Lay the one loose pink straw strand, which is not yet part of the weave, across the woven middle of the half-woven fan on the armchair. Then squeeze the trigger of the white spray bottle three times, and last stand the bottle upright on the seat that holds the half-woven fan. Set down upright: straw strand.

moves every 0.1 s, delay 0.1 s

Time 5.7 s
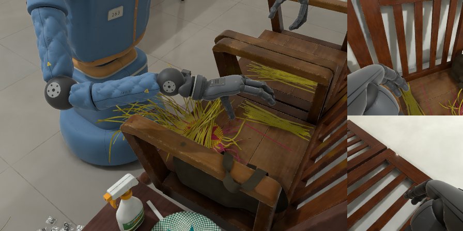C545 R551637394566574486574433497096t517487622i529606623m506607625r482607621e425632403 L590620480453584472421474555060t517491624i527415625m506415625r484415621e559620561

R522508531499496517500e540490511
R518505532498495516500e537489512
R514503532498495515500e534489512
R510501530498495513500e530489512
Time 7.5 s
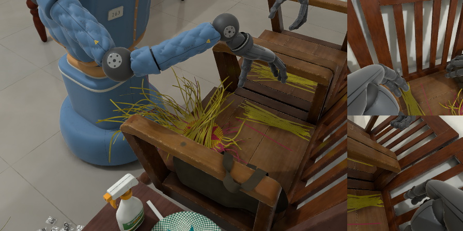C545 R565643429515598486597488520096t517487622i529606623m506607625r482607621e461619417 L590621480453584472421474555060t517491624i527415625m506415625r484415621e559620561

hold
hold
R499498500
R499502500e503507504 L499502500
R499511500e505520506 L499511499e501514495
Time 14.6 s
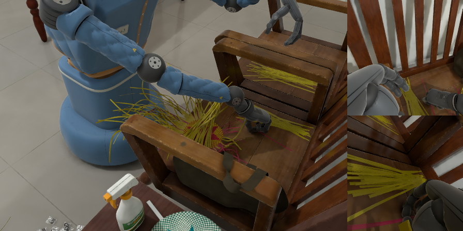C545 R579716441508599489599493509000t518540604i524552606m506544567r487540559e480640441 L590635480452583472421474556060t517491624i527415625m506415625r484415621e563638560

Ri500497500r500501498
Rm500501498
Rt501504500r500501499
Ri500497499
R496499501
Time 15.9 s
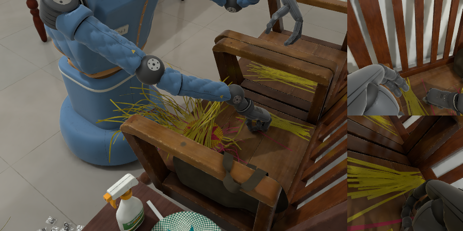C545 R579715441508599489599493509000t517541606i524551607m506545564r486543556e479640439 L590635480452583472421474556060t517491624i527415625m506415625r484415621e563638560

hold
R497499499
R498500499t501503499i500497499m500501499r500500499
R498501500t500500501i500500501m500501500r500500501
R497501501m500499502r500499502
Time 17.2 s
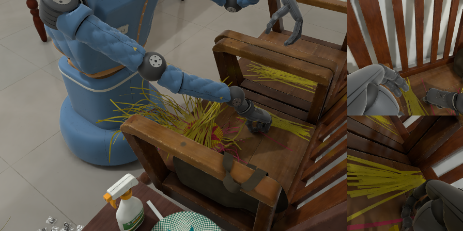C545 R580716441508599489599493510000t517541606i524551607m506544564r486543557e480639442 L590635480452583472421474556060t517491624i527415625m506415625r484415621e563638560

R495500499500499500500
R494500497499498500500m500501499
R492500494499497500500
R491500491499496500500
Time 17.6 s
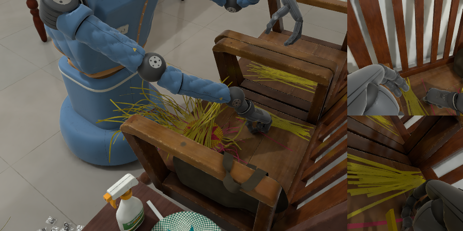C545 R579716440509599489599493511000t517541606i524551607m506545564r486543557e480639442 L590635480452583472421474556060t517491624i527415625m506415625r484415621e563638560

R490501489499495500500
R490501488499495500500
R489501486499495500500
R489501487499494500500
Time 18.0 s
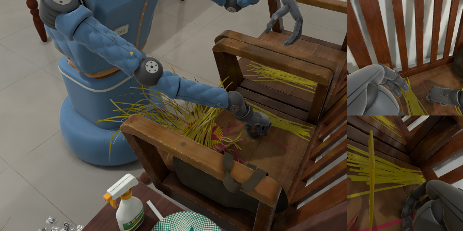C545 R578716436510599488598492518000t517541606i524551607m506545563r486543557e478640437 L590635480452583472421474556060t517491624i527415625m506415625r484415621e563638560

R490501488498494500500
R491500490499496500500
R492501492499497500500
R494501495
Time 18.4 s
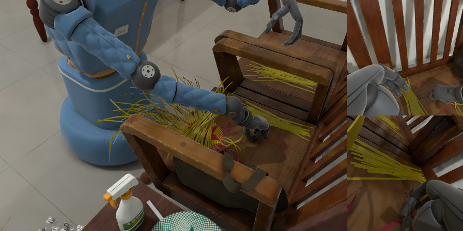C545 R575716431512599488596492527000t517541606i524551607m506545563r486543557e476641433 L590635480452583472421474556060t517491624i527415625m506415625r484415621e563638560

R494501497
hold
hold
hold
R494501498e501498500
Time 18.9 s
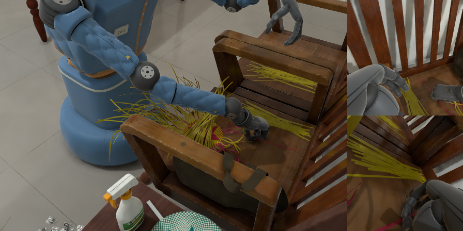C545 R575716431512599488596492528000t517541606i524551607m506545563r486543557e475641432 L590635480452583472421474556060t517491624i527415625m506415625r484415621e563638560

R493501497499500500500e500498497
R492501494497500500500e497501495
R491501493497500500500e495503494
R490501493497500500500e495504493
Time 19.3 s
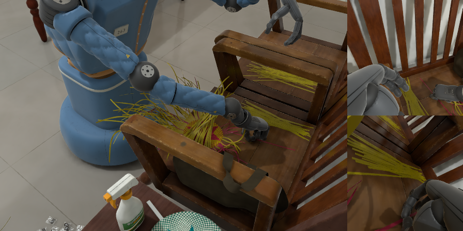C545 R575716429512598486596492528000t517542606i524551607m506545563r486543557e475640430 L590635480452583472421474556060t517491624i527415625m506415625r484415621e563638560

R490501493497501501500e495504494
R492502495498501501500e497503497
R493502496498500500500e498502499
Re499502501
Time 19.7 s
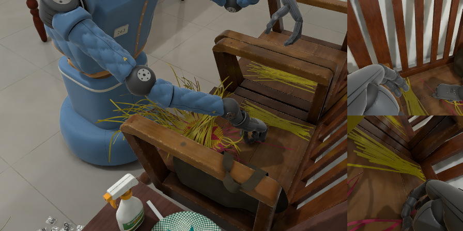C545 R573716427512598483596493528000t517542606i524551607m506545563r486543557e473641427 L590635480452583472421474556060t517491624i527415625m506415625r484415621e563639560

hold
hold
R495498499
R495495499
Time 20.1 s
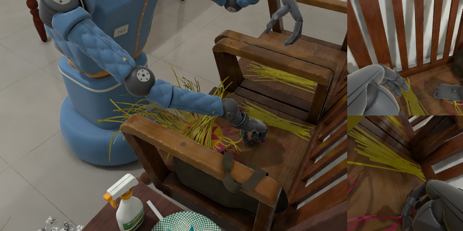C545 R572716426513598482596493528000t517542606i524551607m506545563r486543557e472641426 L590635480452583472421474556060t517491624i527415625m506415625r484415621e563638560

R496495498
R496495498t502505498
R496498499
R497500499
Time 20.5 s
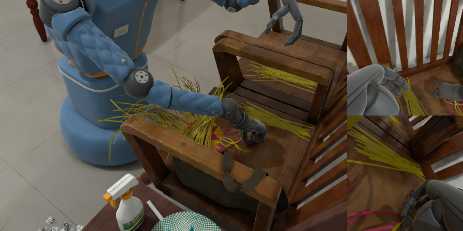C545 R571715425512598481596494528000t517542606i524551607m506545563r486543557e471641424 L590635480452583472421474556060t517491624i527415625m506415625r484415621e563638560

R498502500
R498501501
hold
R498498501
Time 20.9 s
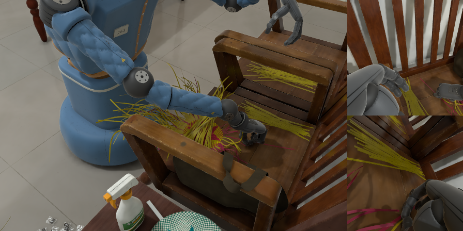C545 R572715425512597481596494528000t517542606i524551607m506545563r486543557e471641425 L590635480453583472421474556060t517491624i527415625m506415625r484415621e563638560

hold
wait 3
R497500501
R497501501
R497501501 L499498500
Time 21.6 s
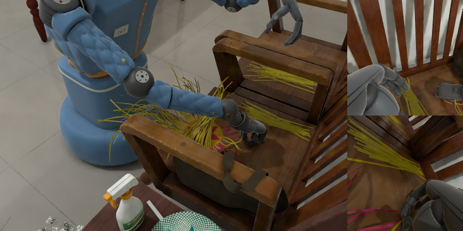C545 R572715425512598481596494528000t517542606i524551607m506545563r486543557e471641425 L590635480452583472421474556060t517491624i527415625m506415625r484415621e563638560

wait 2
R496502501
R495502501
R493502502
R491502502
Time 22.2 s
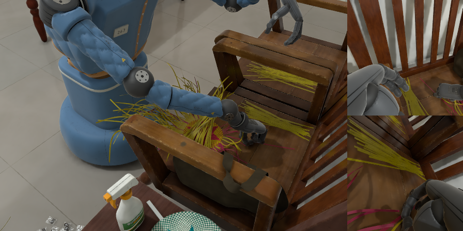C545 R572716425512598482596493528000t517542606i524551607m506545563r486543557e471641425 L590635480452583472421474556060t517491624i527415625m506415625r484415621e563638560

R490502502
R490502502
R491502502
R491502502
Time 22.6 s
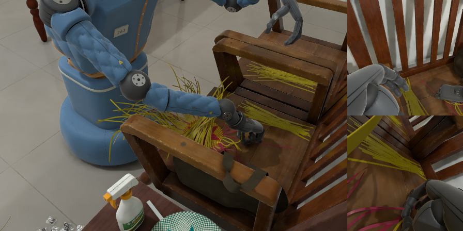C545 R569716426512597481596493528000t517542606i524551607m506545563r486543557e469642422 L590635480452583472421474556060t517491624i527415625m506415625r484415621e563638560

R491502502
R491502502
hold
hold
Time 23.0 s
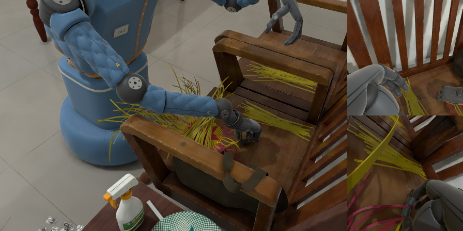C545 R567716426512597481596493528000t517542606i524551607m506545563r486543557e466643420 L590635480452583472421474556060t517491624i527415625m506415625r484415621e563638560

hold
R496502500
R495502500501500501500
R493502501
R491502501502501502500
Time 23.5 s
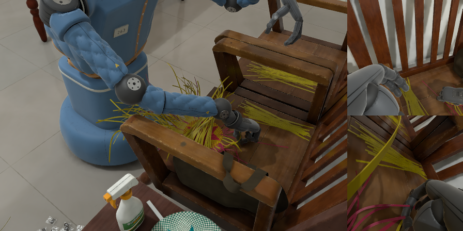C545 R566716427512598482596493528000t517542606i524551607m506545563r486543557e466643419 L590635480452583472421474556060t517491624i527415625m506415625r484415621e563638560

R490502502503501503500
R490502502503501503500
R490502502502501503500
R491502502502500503500
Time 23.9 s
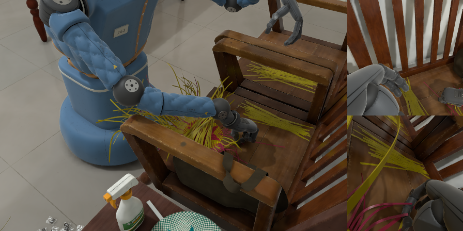C545 R564716427509599486596495526000t517542606i524551607m506545563r486543557e464643417 L590635480452583472421474556060t517491624i527415625m506415625r484415621e563638560

R493502502502500502500
R494502501
hold
hold
